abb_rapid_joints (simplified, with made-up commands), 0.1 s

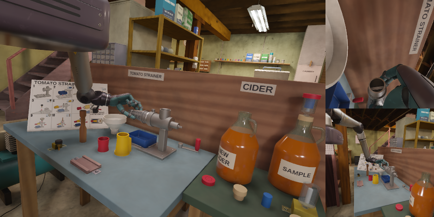R joints -53 92 -8 65 100 -75 -71, 568 203 902, 26 -80 -53, 90 1 43, 32, tips 16 19 124, 24 65 125, 7 68 125, -10 43 56, -22 42 51. Torso joints 901. Camera -37 -335 1110, 82 53 -21, 56 -82 9
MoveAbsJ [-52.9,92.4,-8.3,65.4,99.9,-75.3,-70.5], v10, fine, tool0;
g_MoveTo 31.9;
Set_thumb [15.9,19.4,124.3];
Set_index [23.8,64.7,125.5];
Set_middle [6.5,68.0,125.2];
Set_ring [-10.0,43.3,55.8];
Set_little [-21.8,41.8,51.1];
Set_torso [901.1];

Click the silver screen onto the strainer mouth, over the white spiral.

MoveAbsJ [-52.0,91.6,-9.1,68.9,98.6,-73.8,-67.9], v150, fine, tool0;
g_MoveTo 16.9;
Set_thumb [18.8,62.4,107.4];
Set_index [21.3,44.0,117.5];
Set_middle [5.4,47.4,116.0];
Set_ring [-10.1,43.6,55.6];
Set_little [-21.4,41.8,51.1];
